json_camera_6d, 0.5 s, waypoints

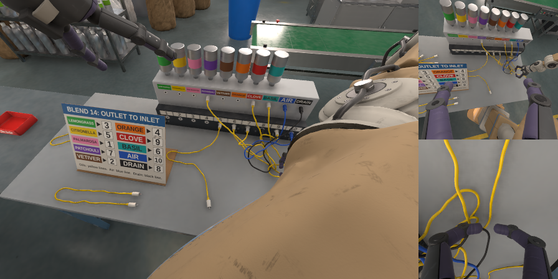R 295 133 714, -20 56 81, -22 78 -59, 18, tips 0 -18 130, 0 17 131. L -134 -137 294, 33 12 94, 94 3 -33, 126, tips 0 75 146, 0 -74 147. Base. Head -45 52. Camera 703, 0 -61 -79
{"right": {"position": [0.295, 0.133, 0.714], "rotation": [0.955, 0.295, 0.038, -0.217, 0.777, -0.590], "gripper": 0.018, "thumb": [0.000, -0.018, 0.130], "index": [0.000, 0.017, 0.131]}, "left": {"position": [-0.134, -0.137, 0.294], "rotation": [0.065, -0.992, 0.106, 0.942, 0.026, -0.334], "gripper": 0.126, "thumb": [0.000, 0.075, 0.146], "index": [0.000, -0.074, 0.147]}, "base": [0.000, 0.000, 0.000], "head": [-0.785, 0.909]}

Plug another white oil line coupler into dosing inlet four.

{"right": {"position": [0.305, 0.159, 0.731], "rotation": [0.955, 0.295, 0.037, -0.217, 0.777, -0.591], "gripper": 0.018, "thumb": [0.000, -0.017, 0.129], "index": [0.000, 0.016, 0.130]}, "left": {"position": [-0.134, -0.137, 0.294], "rotation": [0.063, -0.992, 0.107, 0.942, 0.024, -0.335], "gripper": 0.126, "thumb": [0.000, 0.075, 0.146], "index": [0.000, -0.074, 0.147]}, "base": [0.000, 0.000, 0.000], "head": [-0.785, 0.909]}
